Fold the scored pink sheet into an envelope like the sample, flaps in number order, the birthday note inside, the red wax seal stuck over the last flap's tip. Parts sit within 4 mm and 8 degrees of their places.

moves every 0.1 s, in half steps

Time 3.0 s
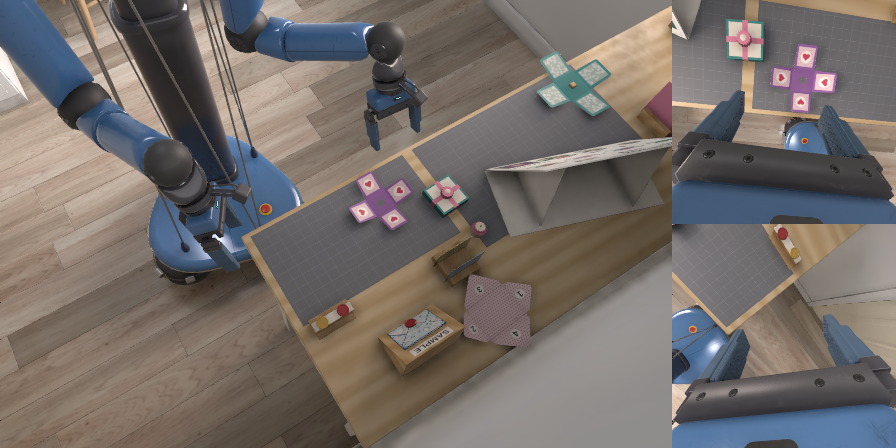C567 R458736339533591475507471405094e383713402 L540751411519592467412501453094e457719458

hold
B499502498
B497507492
B494514483
B492521475
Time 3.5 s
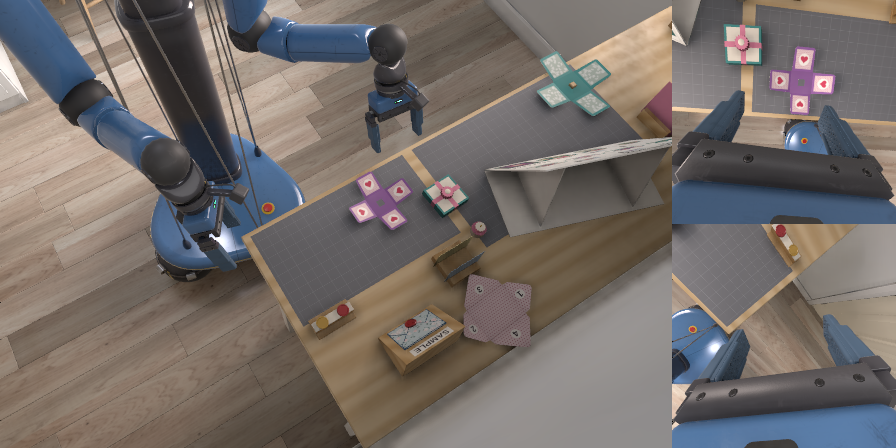C567 R456736339532591474504471404094e384713405 L541751409518592466410501456094e459719459

B490528469
B488533463
B486537458
B485540454
R500500500 B485542452
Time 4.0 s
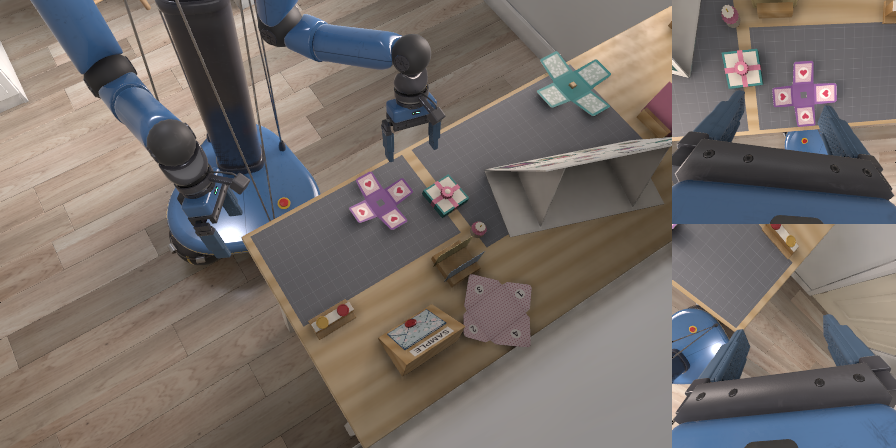C567 R455736346528591469489471405094e392713420 L549751401512592464405501470094e475719462

B485542450
B485541451
B486540454
B487537457
B488533462
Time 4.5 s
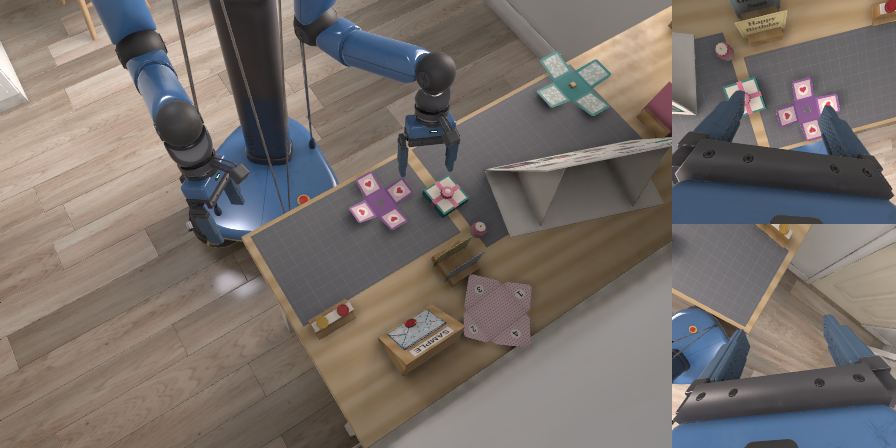C567 R453736352522591465472471408094e405713436 L556751390505592462401501487094e494719463

B489528468
B491522474
B494515481
B497508490
hold
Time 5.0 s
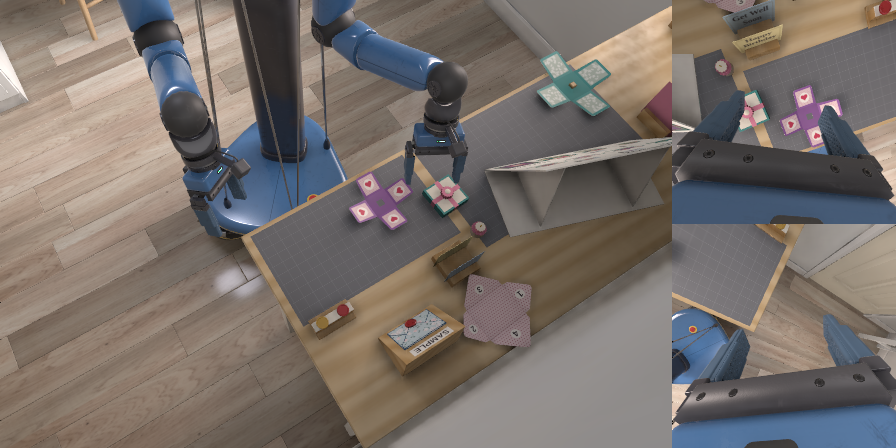C567 R453736355519591463466471411094e412713444 L558751385503592462400501495094e503719463

hold
hold
hold
hold
hold
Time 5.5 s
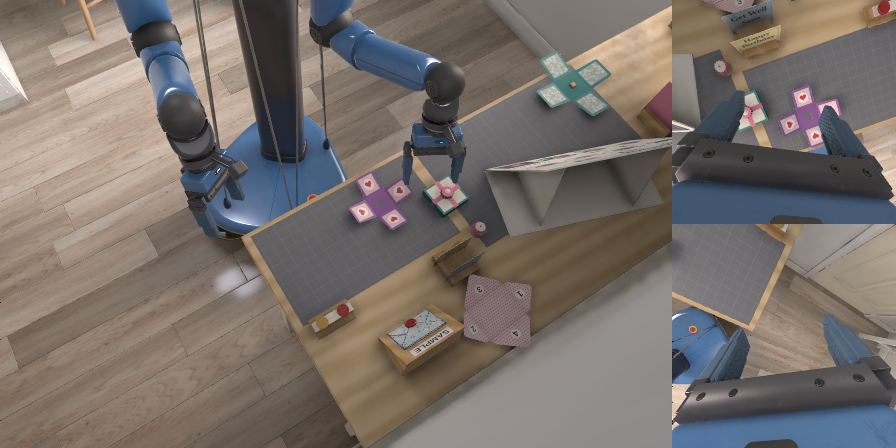C567 R452736354519591463466471411094e412713444 L558751385503592462400501495094e503719463

R478502506498488508460 L516498484501504494476
R450504510497472517460 L533496461503510488500
R416508515494456526460 L550494436505518480500
R393512520492444533500 L564492420506522474500
R379514523494436538460 L575490410507524472500
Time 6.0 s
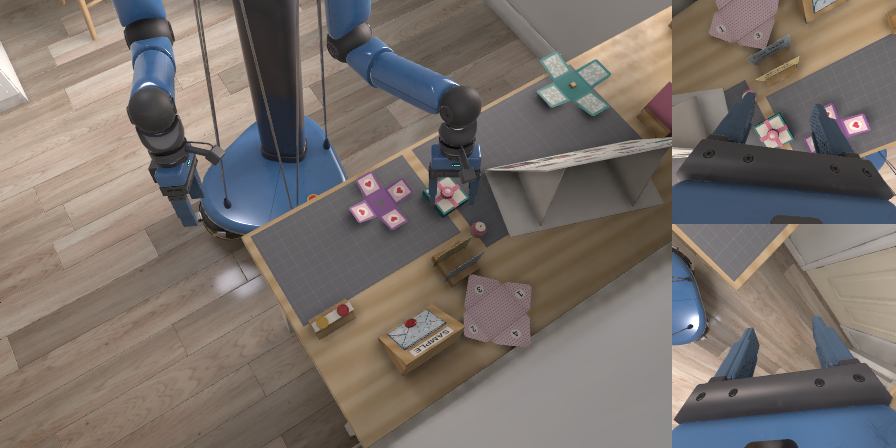C567 R433738359513593464507463407061e407716449 L570750370513593464402517509070e512719452

R373512525493430543460 L579490407509526470500
R371512525495428544467 L581490407509526470500
R371512525498430543500 L581490407510526471500
R371514525501432540500 L581490407511526469500
R371514525502434539500 L579490407512524472500
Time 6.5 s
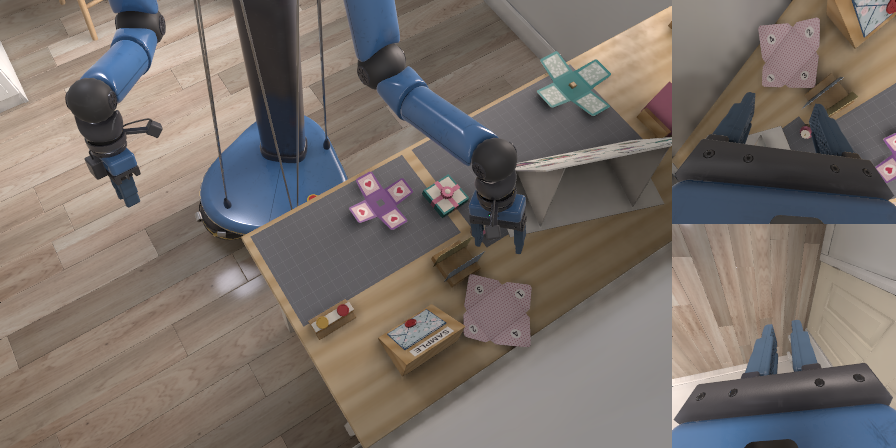C567 R398741366500594466574477437021e400718458 L592748344530590468416540535070e528711429

R373512525502438536500 L575492410513522475500
R380512522504442533500 L573490413512520477500
R405510518505456526500 L559492433509514482500
R432506513502470520500 L541494455505510487500
R464502506500484512500 L520498479502506492500
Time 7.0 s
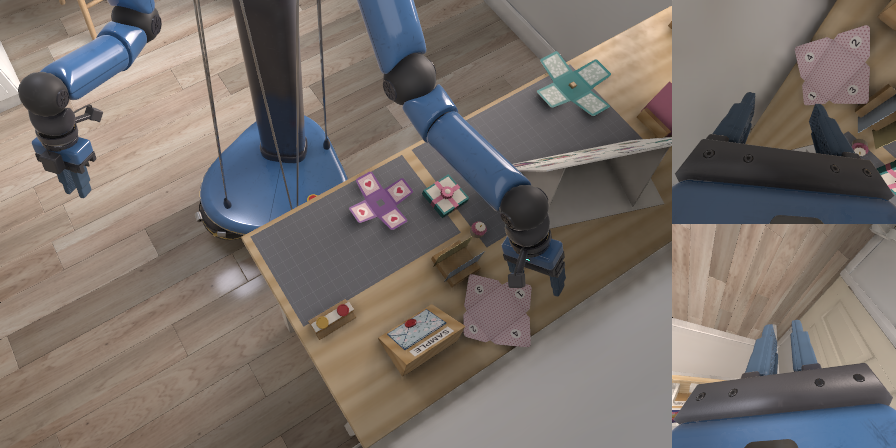C567 R373744371492594467596499473021e397718462 L607746325540587471429549551070e539697409

L506498494
R499498502
hold
R500500500
R500508500e499508497 L502508501e501508503
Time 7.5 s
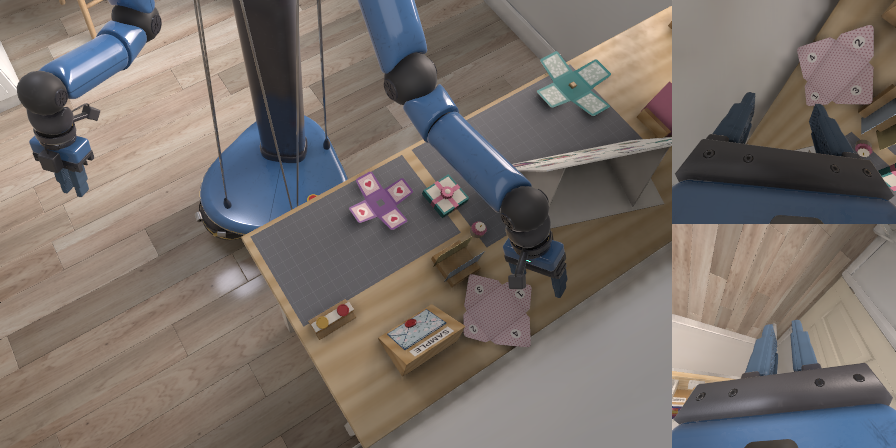C567 R372744371491594467596500474021e397718462 L607746325541587471430550551070e540697409

R500520500e499520497 L502520501e499520502
R500532500e499534497 L499532502e499534502
R500542500e500540500 L500542500e499542502
R500552500e501544503 L500554500e500544500
R500552500e501542503 L500550500e500542500
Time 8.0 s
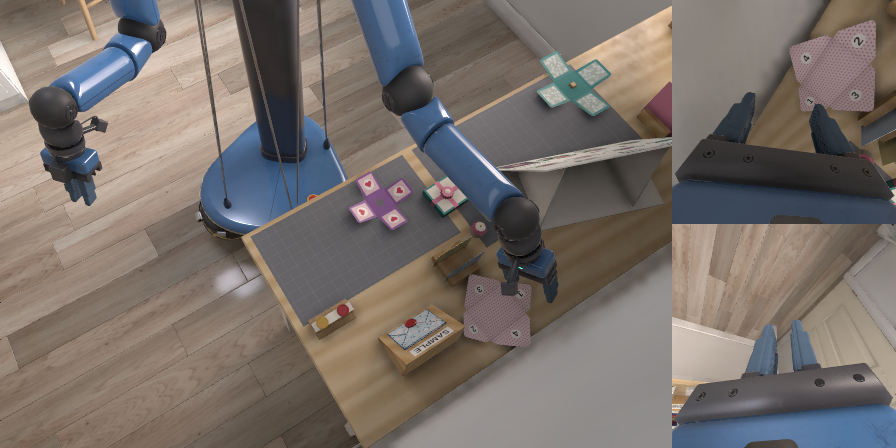C567 R372756371491594467596500474021e397727463 L607758325540587471430550551070e540706409

R500544500e500540500 L500542500e499542502
R499538502e501540498 L500538500e500542500
R499538502e499542497 L500538500e500542500
R500542500e501542498 L500540500e500542500
R500544500e500542500 L500542500e500542500
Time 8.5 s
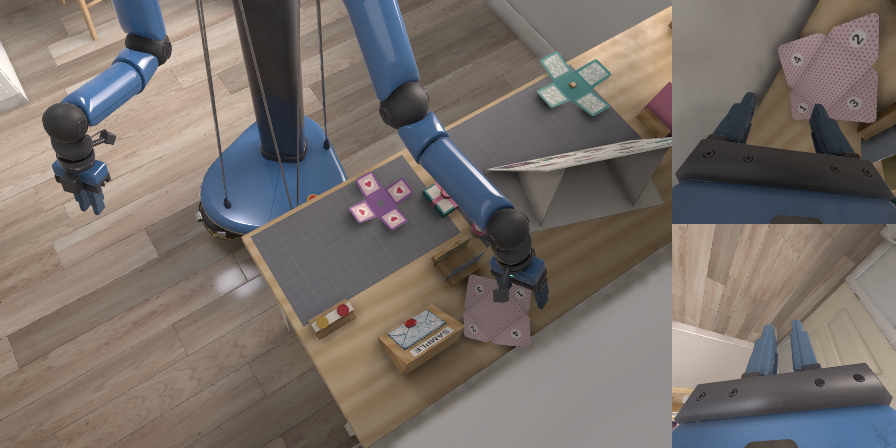C567 R372767371491594467596500474021e397739463 L607769325541587471430550551070e540717409

R500542500e500542500 L500542500e499542502
R500540500e501542498 L500540500e499542502
R500540500e501542498 L500540500e499542502
R501534503e499542497 L499536502e499542502
R501524503e499538495 L499524502e500538500
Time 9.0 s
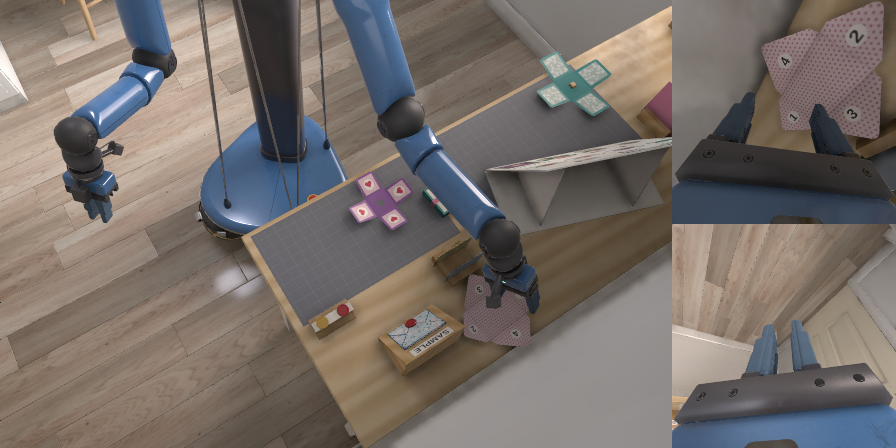C567 R372778371491594467596500474021e397750463 L607780325541587471430550551070e540729409

R500510500 L500510500
hold
hold
hold
hold
L501516498
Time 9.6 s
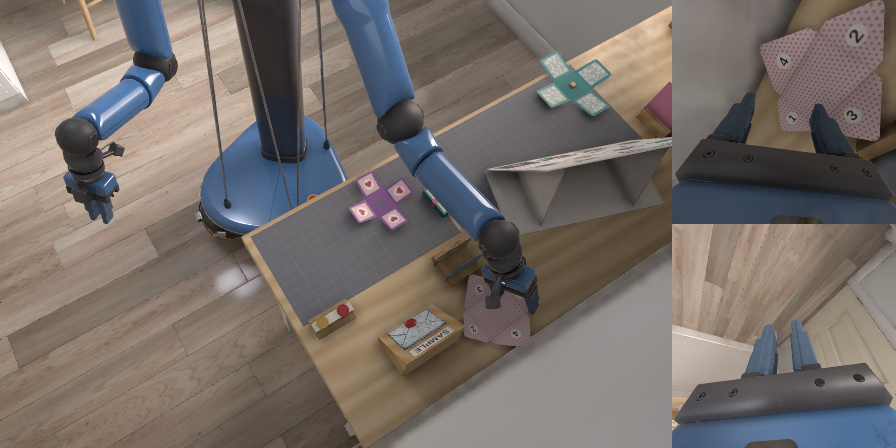C567 R372778371491594467596500474021e397753462 L607781325541587471430550551070e540731409

L505532496
L506540494
L506540494
L502532497
L502520501
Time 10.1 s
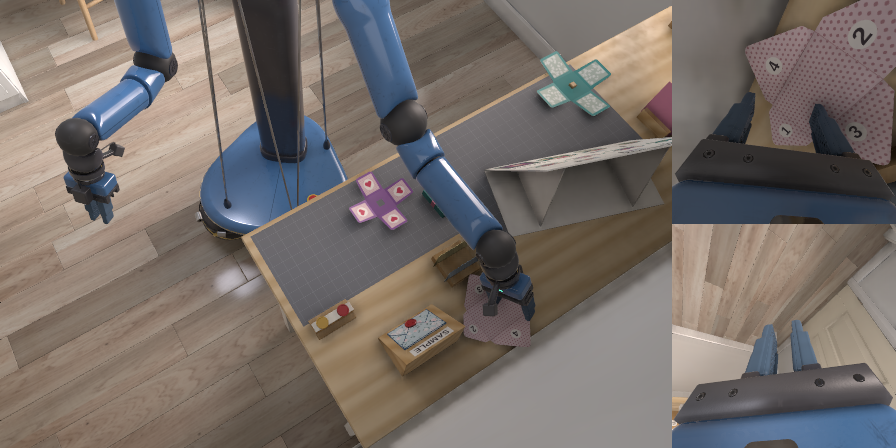C567 R372779371491594467596500474021e397753462 L609790324541587471430550551070e541729407

L512510507
L526506515
L534506521
L534506521
L536506522
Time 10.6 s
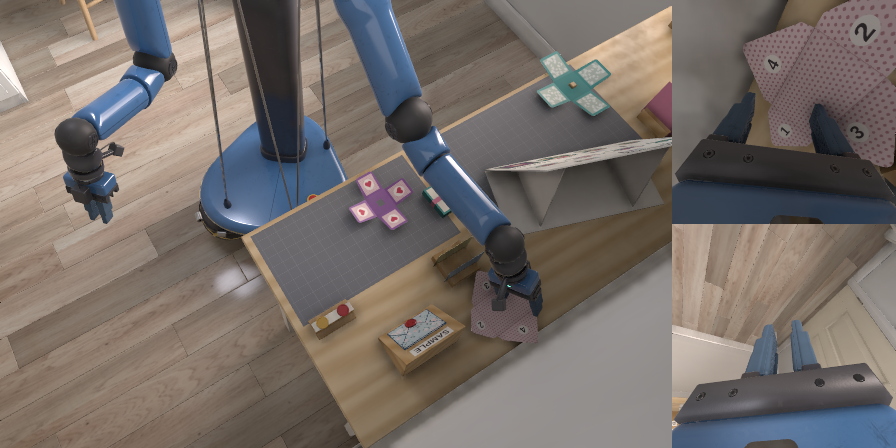C567 R372779371491594467596500473021e397753462 L615791327540587471430550551070e544728408

L533506522
L533506522
L536506522
L537506520
L536506522
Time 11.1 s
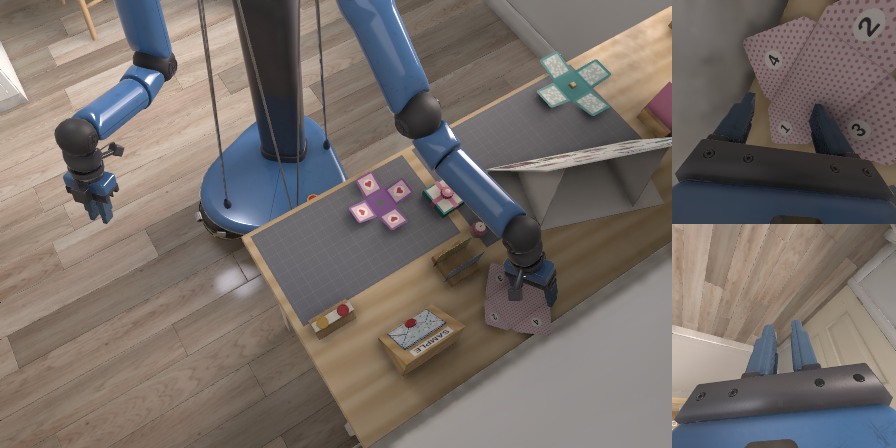C567 R372779371491594467596500474021e397753462 L624791332540587471429550551070e549726409

L534506521
L531506518
L520506510
L507506504
L502506501
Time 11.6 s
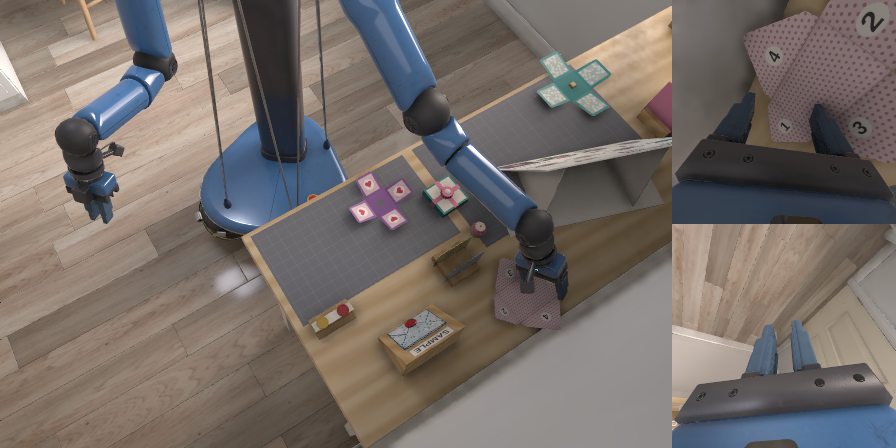C567 R372779371491594467596500474021e397753462 L629791336540587471429550551070e552724410

hold
L500502500500500500518
L500482500
L500454500500502500500
L500416500500506500500
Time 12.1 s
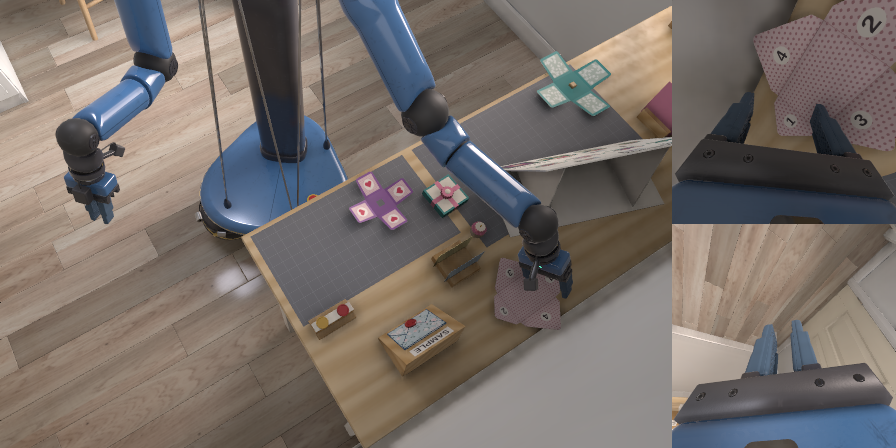C567 R372779371491594467596500474021e397753462 L630784336539587471430549551080e552726411

L496390502500510500500
L492376505501512503500
L492372505502512504500
L491370507501514503500
L483378513501514503500
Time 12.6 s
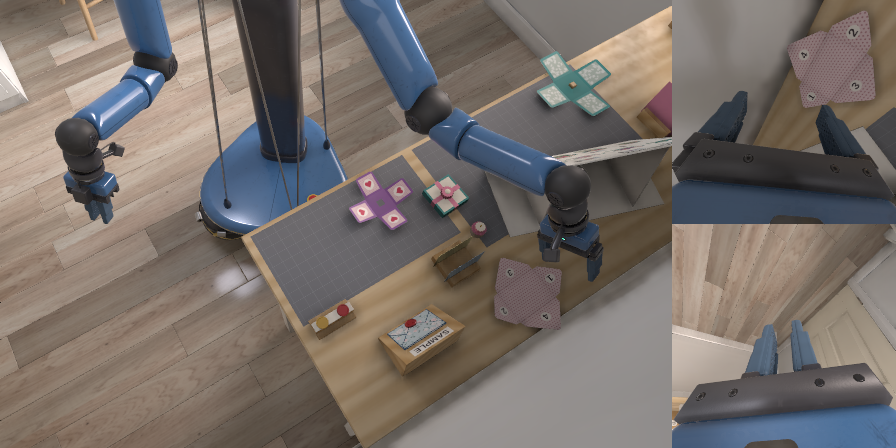C567 R372779371491594467596500474021e397753462 L627751338534588467436548560088e553725411

L457406533501514503500
L430444551500514500500
L420498557494514494500
L427546552488512488500
L452588534485512486500
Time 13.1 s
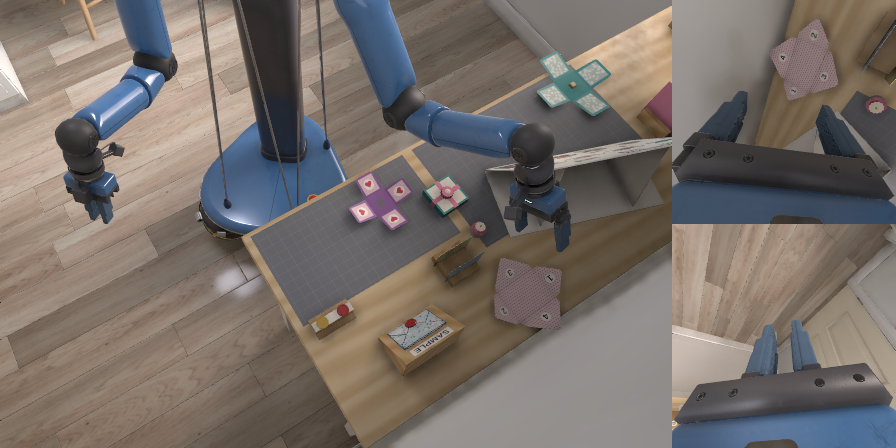C567 R372779371491594467596500473021e397753462 L610748350535584457446555564088e543737422

L476614516484512488500
L489622507484512488500
L492616505484510488500
L495594504487508490500
L495564504491506492500
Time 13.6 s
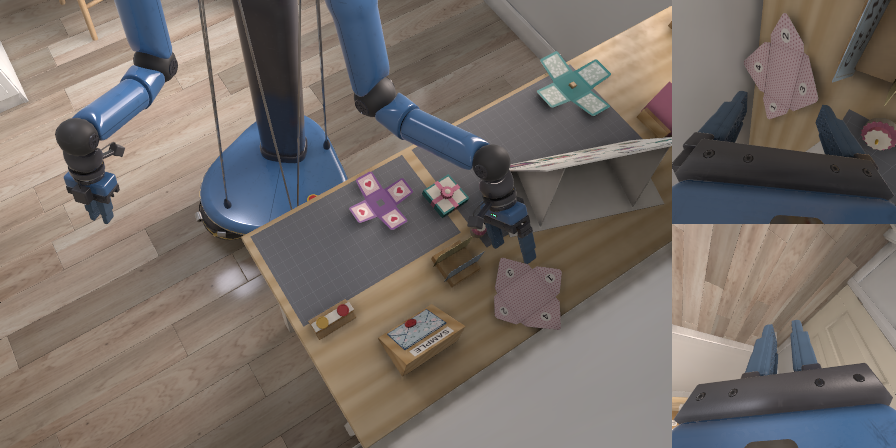C567 R372779371491594467596500474021e397753462 L608776352538573443459568560088e528749438

L496532502
hold
hold
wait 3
L499498497
hold
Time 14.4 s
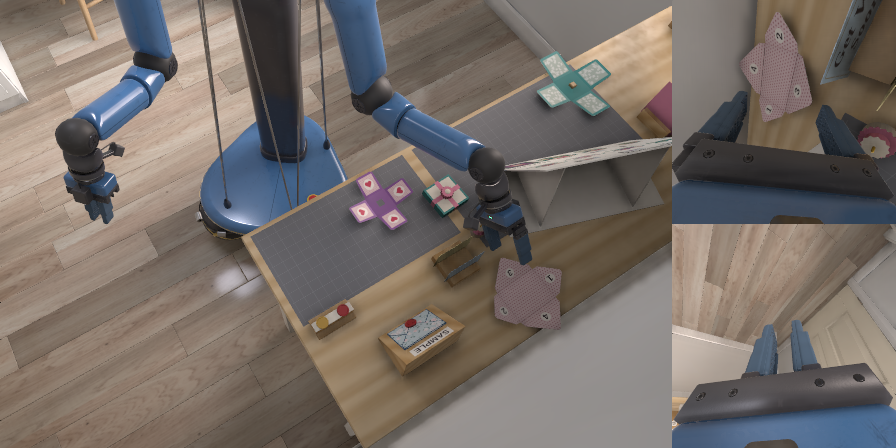C567 R372779371491594467596500474021e397753462 L607779352539572442460569560088e527749440

L500498500
hold
hold
L505518496
L509536489
L513536482
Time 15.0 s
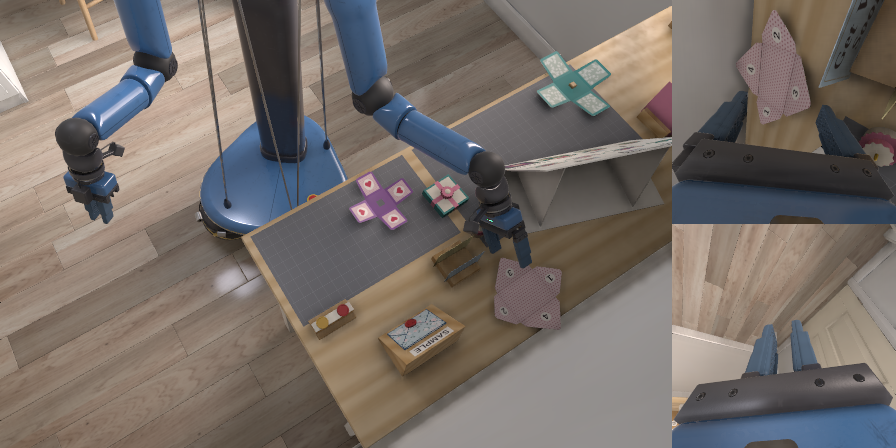C567 R372779371491594467596500474021e397753462 L608783351539572442460569560088e527749439

L515526479
L515516479
L514506480
L507502488
hold
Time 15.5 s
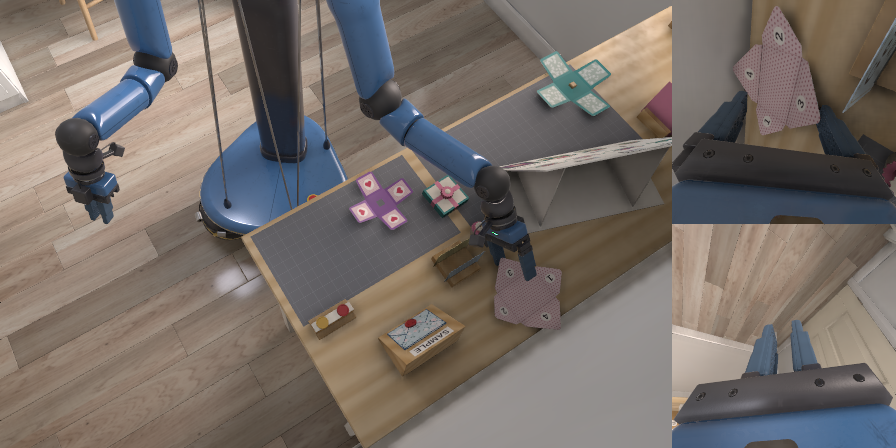C567 R372779371491594467596500474021e397753462 L612787346538572442460569560088e531747435

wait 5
L499502502
hold
hold
hold
L502498501500500500460
L499498502500500500460
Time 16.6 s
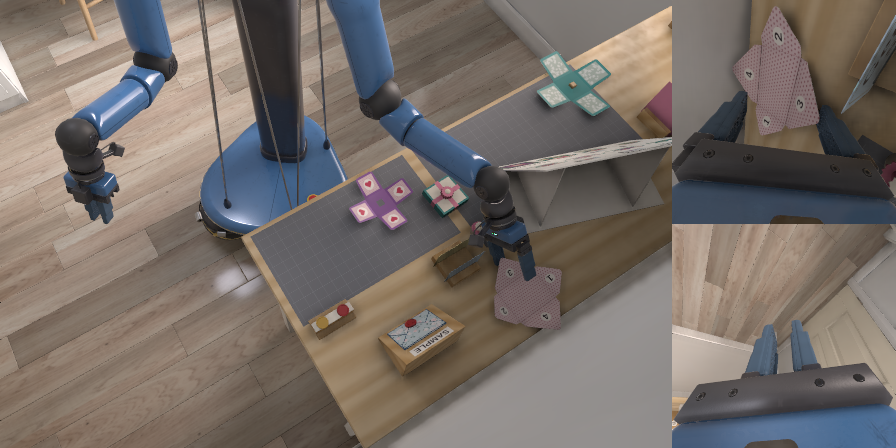C567 R372779371491594467596500474021e397753462 L612787346539572442460569560088e531747435

L498498503500500500460
L497500505
L496498507500500500460
L495498509500500500460
L495498509500500500460
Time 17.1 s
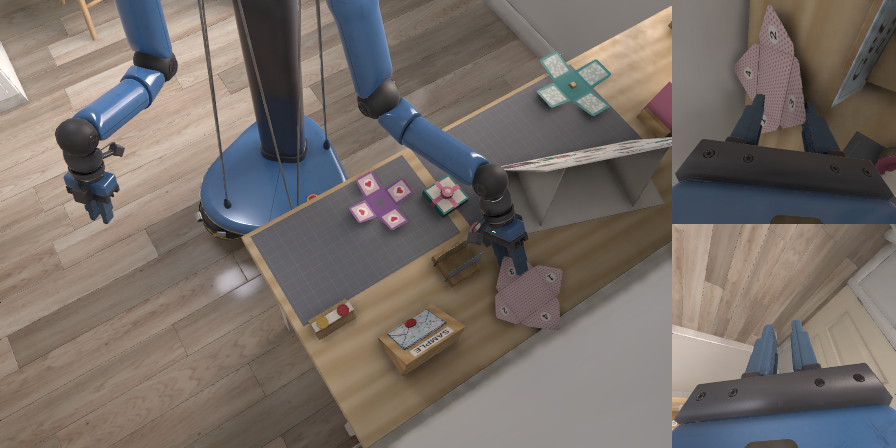C567 R372779371491594467596500474021e397753462 L611787348538572442460569560044e530748436

L496500507500500500460
L497500505500500500471
L497498505
hold
L498496499
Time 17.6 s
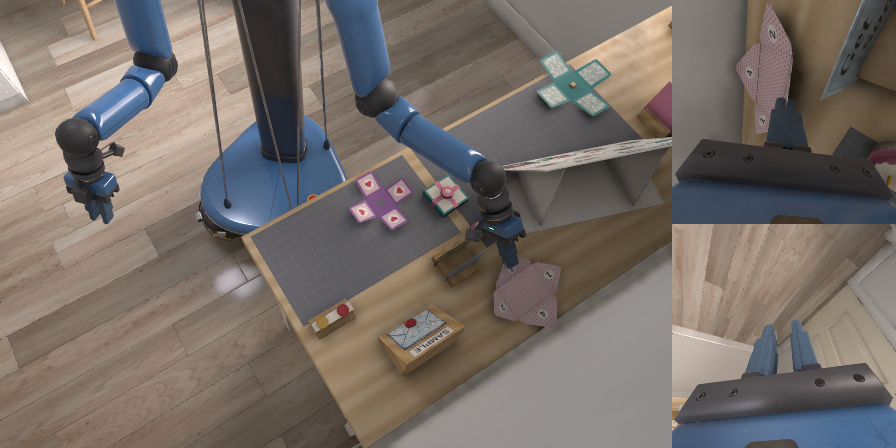C567 R372779371491594467596500474021e397753462 L610787349539572442460569560000e529748438

L498476499
L500452500
L497430501
L495418501
L487412499
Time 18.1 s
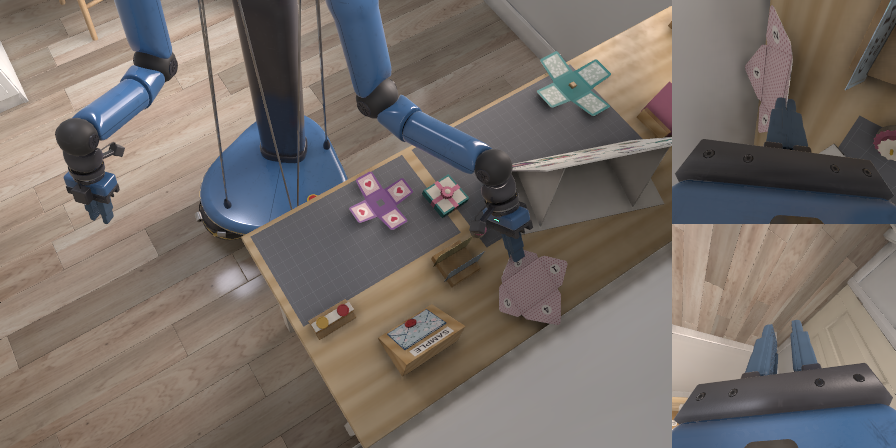C567 R372779371491594467596500474021e397753462 L609773349539572442460569560000e530748437

L479410499
L477410500
L475414499
L477426500
L483444501
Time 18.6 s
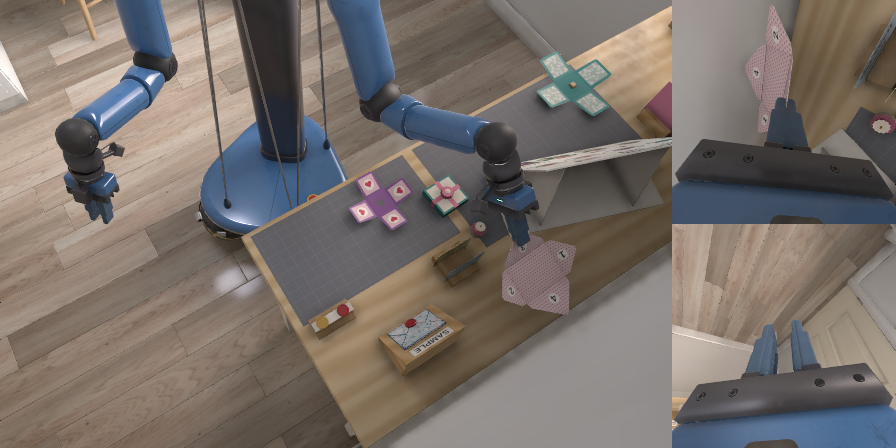C567 R372779371491594467596500474021e397753462 L603749349539572442460569560000e532746433

L491468499
hold
L500500500
hold
L497500501
L476502505498500499500
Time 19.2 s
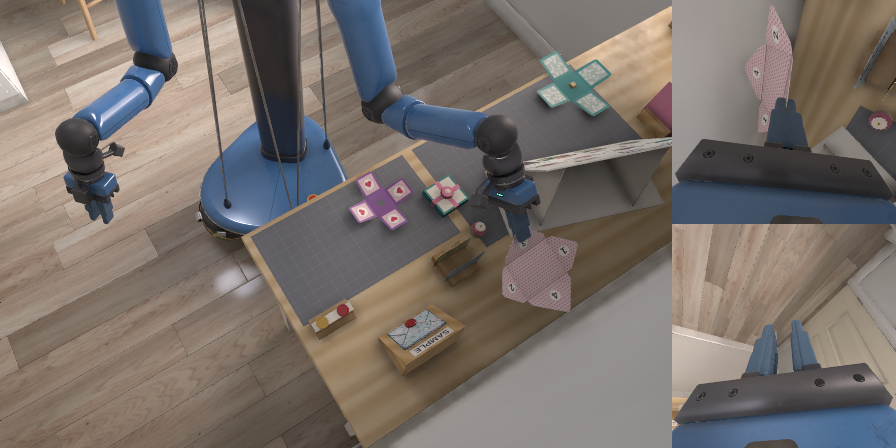C567 R372779371491594467596500474021e397753462 L601745349538572442460569560000e532746432

L451506508
L420508513498500496500
L396510517
L387512518497500498500
L382514518495502497500
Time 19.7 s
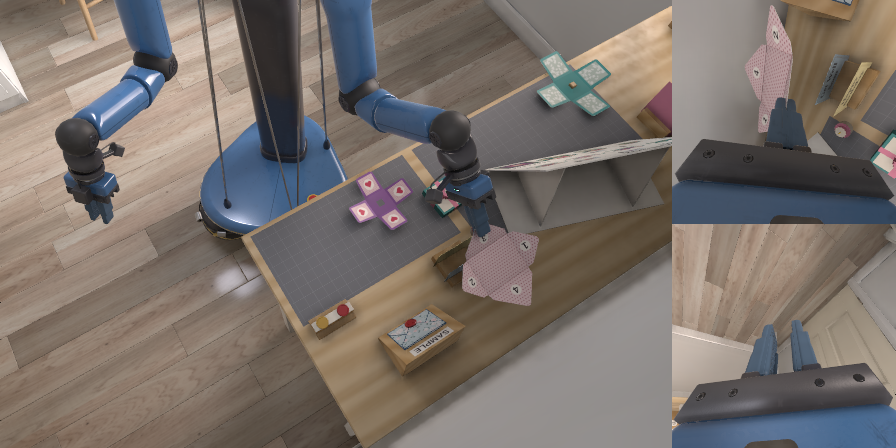C567 R372779371491594467596500473021e397753462 L579748353540570441461572558000e518751442

L381518520
L383522521496502500500
L385526520496502500500
L387530521497502498500
L387532521497502498500
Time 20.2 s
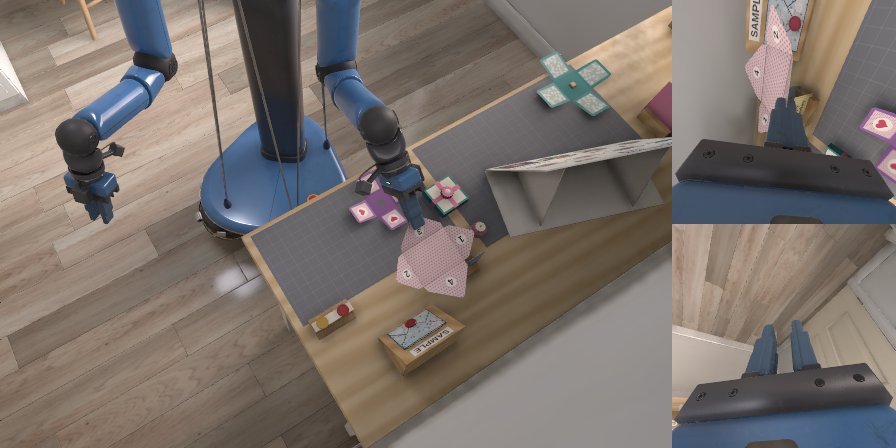C567 R372779371491594467596500473021e397753462 L547754359541567438464575556000e505753463

L389536522497502498500
L392538521497500498500
L392540521496500500500
L392544521496502500500
L392546521
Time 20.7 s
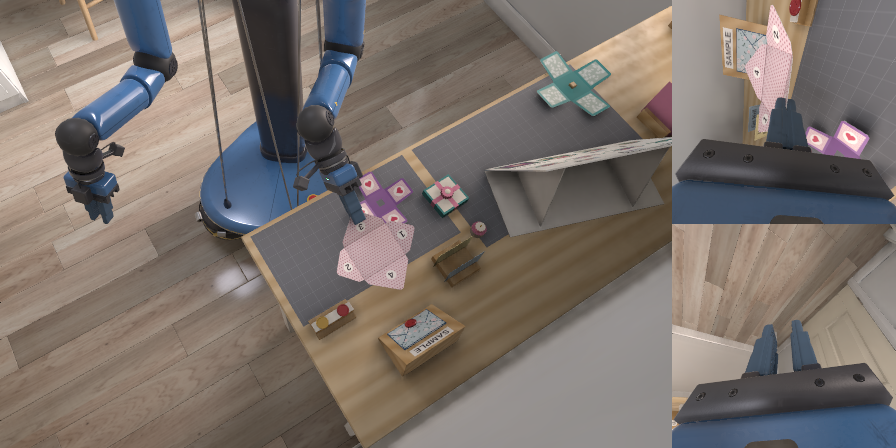C567 R372779371491594467596500474021e397753462 L517764365542563435466578553000e512751477

L393546523498502499500
L394546521497502498500
L394546521
L400544519498500499500
L418534516
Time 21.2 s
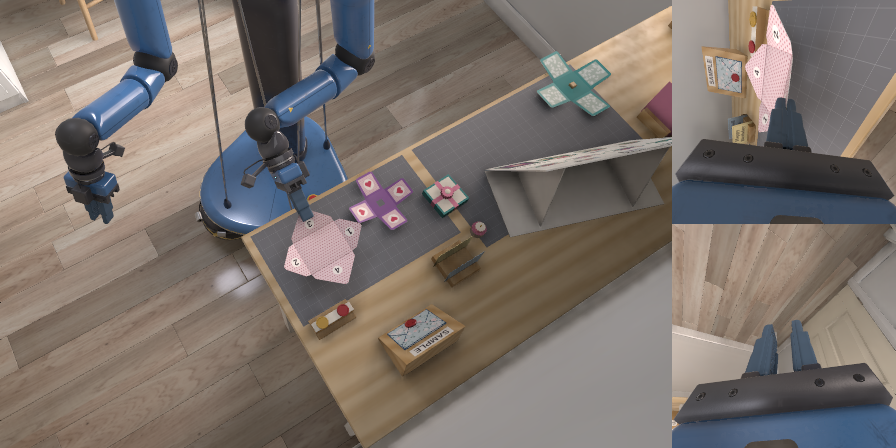C567 R372779371491594467596500473021e397753462 L488776372543560432468580551000e517752470

L442524512500500500500
L469514505
L490506501
hold
hold
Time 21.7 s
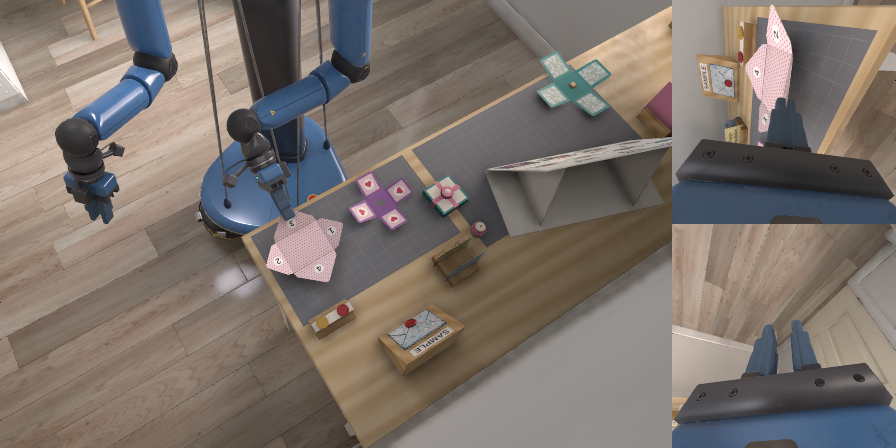C567 R372779371491594467596500474021e397753462 L480780373543560432468580550000e515753466

L502518497503502502500
L503536495505502503500
L505536496505500503500
L501526498
L500514500
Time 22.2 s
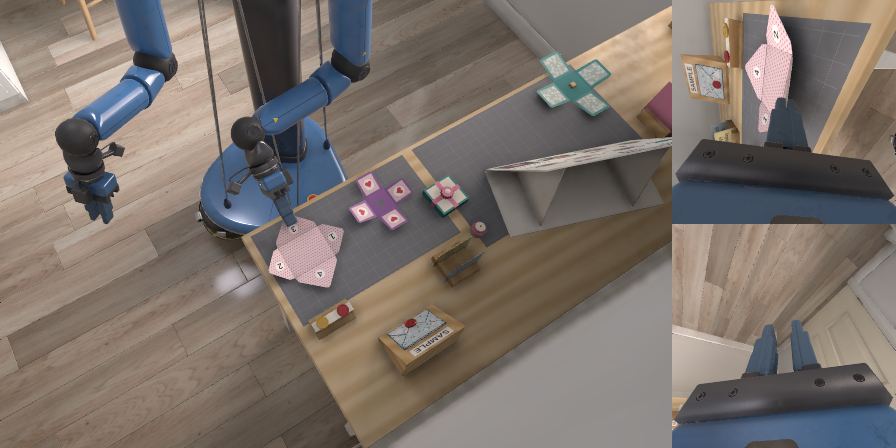C567 R372779371491594467596500474021e397753462 L481787373541563434467578553000e515753466

hold
hold
hold
R500500500500500500507 L500500500500500500540
L500500500500500500540
L500500500500500500540
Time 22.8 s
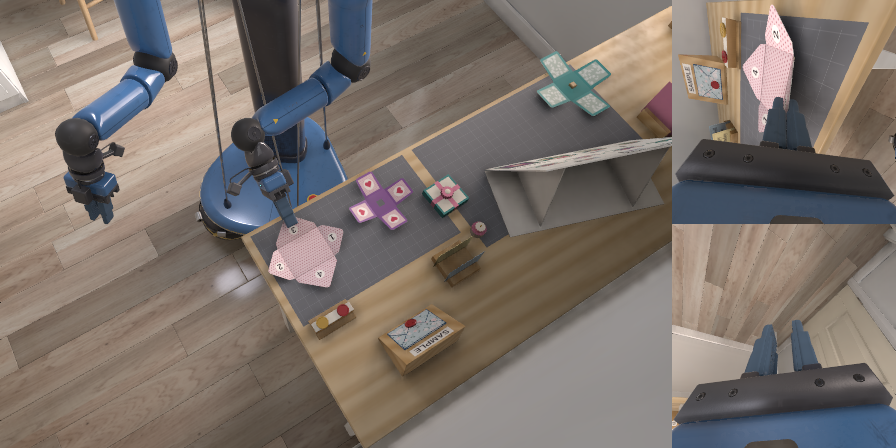C567 R372779371491594467596500474028e397753462 L481788373541563434467578553013e515753466

L500498500500500500540
L500498500500500500526
hold
hold
hold
R510498494502494501500 L496494507
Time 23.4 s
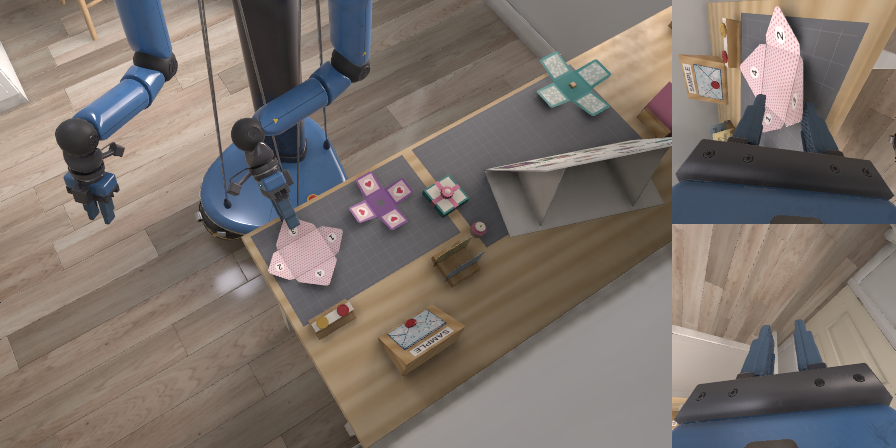C567 R372779371491594467596500474028e397753462 L481787373541563434467578553046e515753466

R528498484501486503500 L489482519
R551498470501476503500 L482474526502504501500
R574498458502466504500 L478470529504508500500
R591498449503458507500 L479474523508516498500
R597498444502454508500 L483484509513526498500
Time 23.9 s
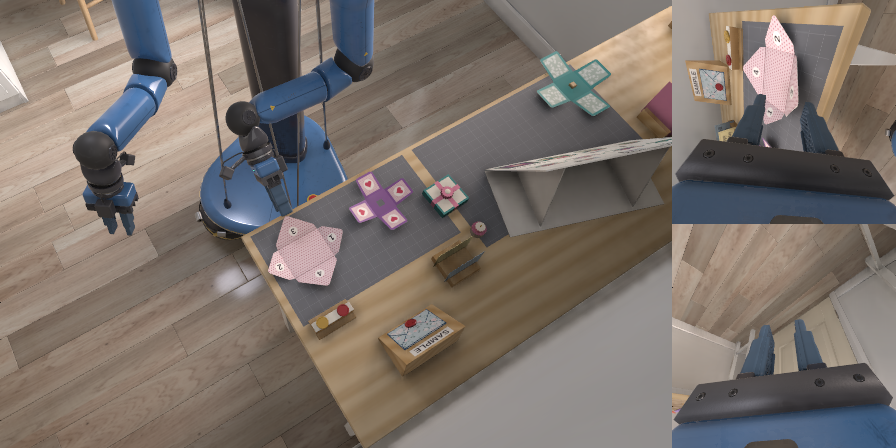C567 R388778362496594467600504499028e398752455 L476781379537565433471576558046e517752467

R598498442500454507500 L487490499514530499500
R596498445500458504500 L489492498517530499500
R582496453498464503500 L489494498517532499500
R560496466499474502500 L488494497517532499500
R536498479499486502500 L487492499515532498500
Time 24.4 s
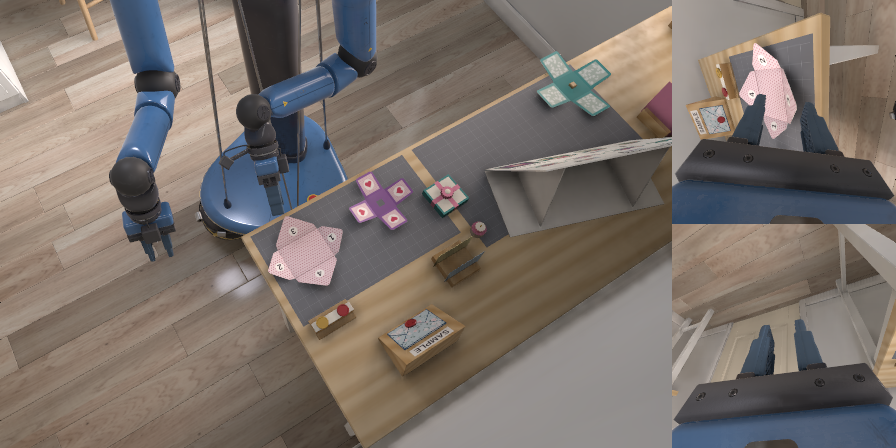C567 R411778348503594467594509534028e402749443 L473779378518575436492566575046e519752470

R514500492500494500500 L487492499514532499500
L488494497516530500500
L488492497517530499500
L488492497515532498500
L489492498515532498500
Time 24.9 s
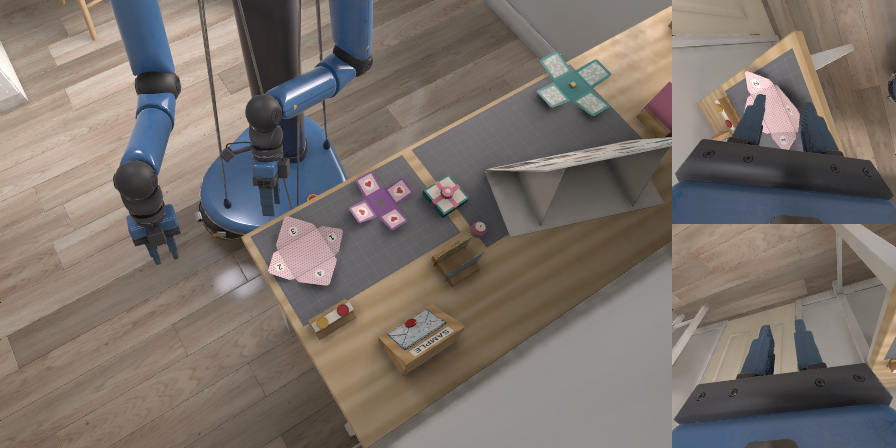C567 R412778347503594467593509537028e403748442 L469777378502584445516554583046e516752470

L489494498517532499500
L488494497517532499500
L488492497517530499500
L488492497517530499500
L488494497515530498500
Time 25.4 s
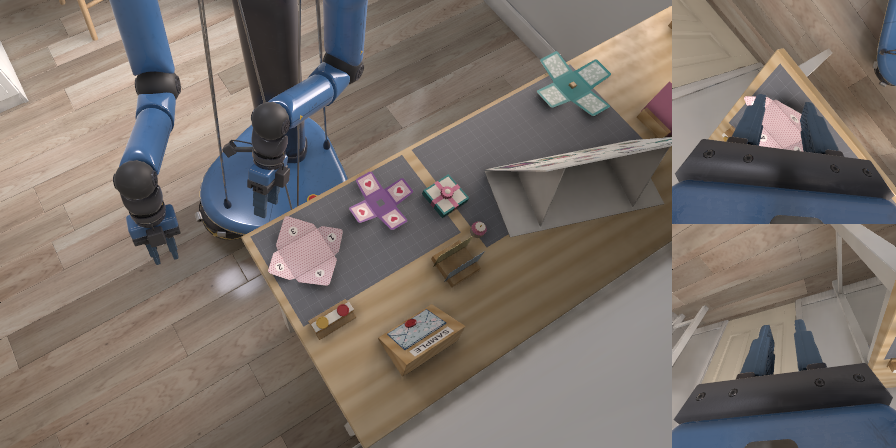C567 R412778347503594467593509537028e403748442 L466775377489591461542540581046e510753464

L489494498514528499500
L493496500510520499500
hold
hold
hold
hold
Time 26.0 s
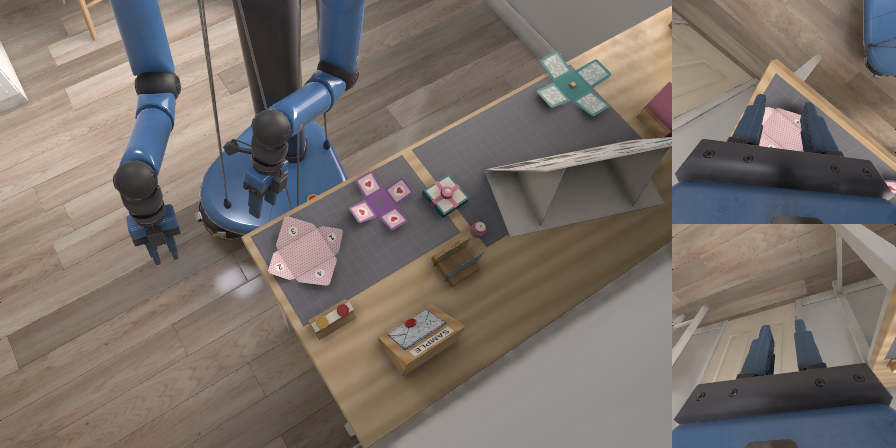C567 R412778347503594467593509537028e403748442 L464774377484594469554534577046e507753459

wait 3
B501499502
R500498500 B502497509
B504493519
R498500499 B506490529
B509488538
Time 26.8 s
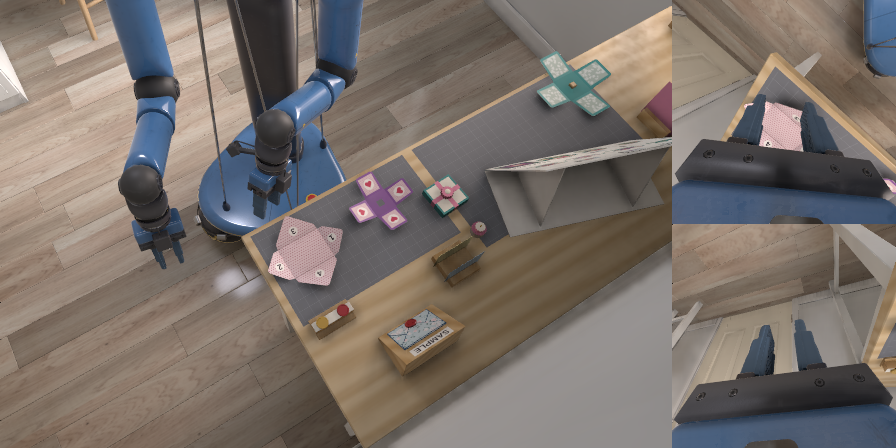C567 R417778344505594467591510541028e402748438 L467774377486594469550534580046e505753461

B511485546
B512483554
B514481561
B515479567
B516477571
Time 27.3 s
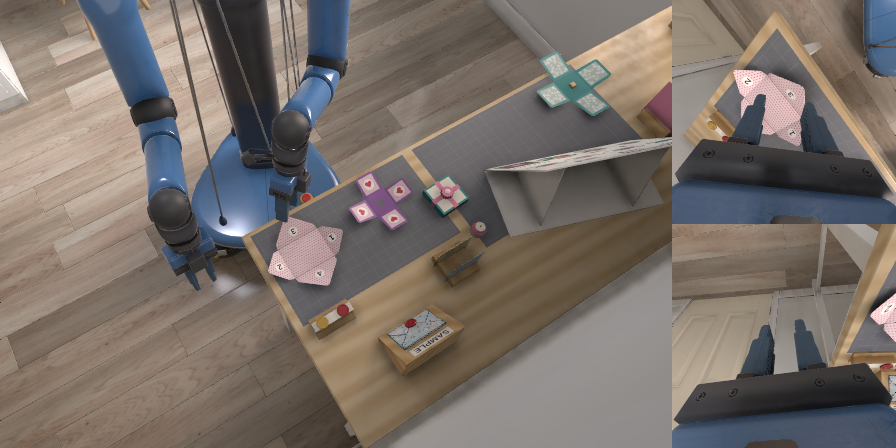C567 R438778332512594469580510560028e403748421 L480774375493594466531534589046e499753465

B517477575
B519476578
B519475580
B519475580
B518476578
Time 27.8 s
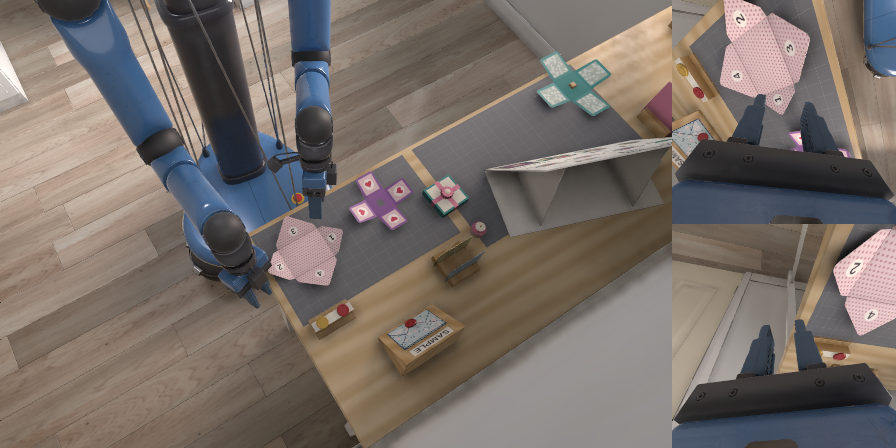C567 R470778324521594474558509581028e411748399 L498775378503594466504534594046e489753470

B518477576
B516478572
B515479567
B514481562
B513483555
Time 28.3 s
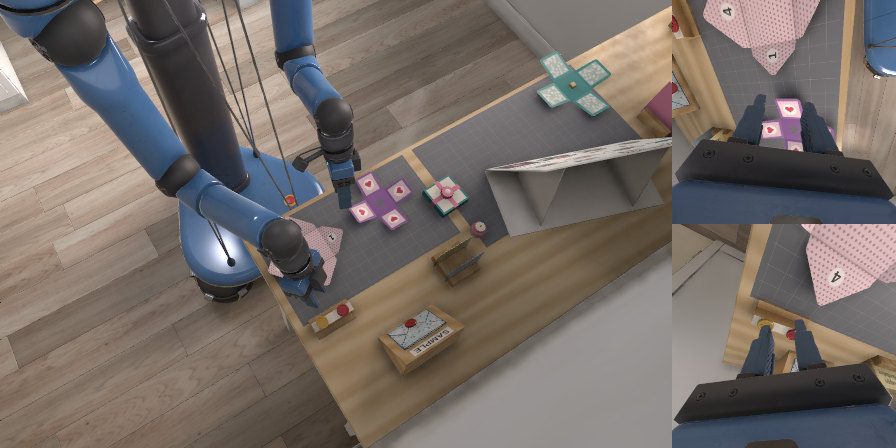C567 R500778326527594480535509593028e423748382 L512774385512594468479534592046e480753471

B510485547
B508487538
B506490529
B504494520
B502497510
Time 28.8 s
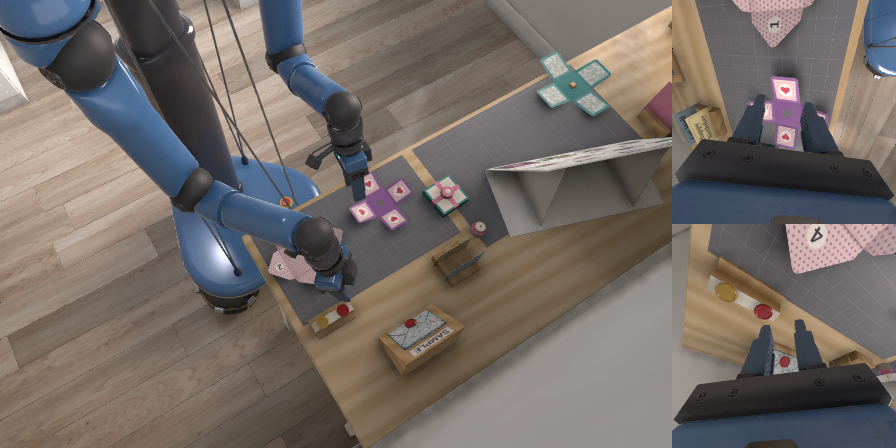C567 R514778329529594484522509597028e430748375 L518775389517594470467534588046e475753471

hold
hold
hold
hold
R502500501501498498500
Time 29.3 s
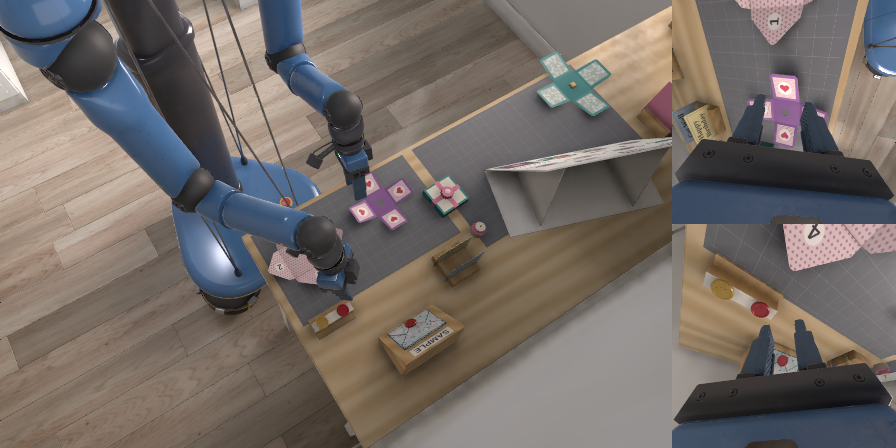C567 R514778330529594484522509597028e431748375 L519774390517594470466534588046e475753471

R517496510504488493500
R535492523508476486500
R561488539514458476500
R580484553519442465500
R594480561519436453500
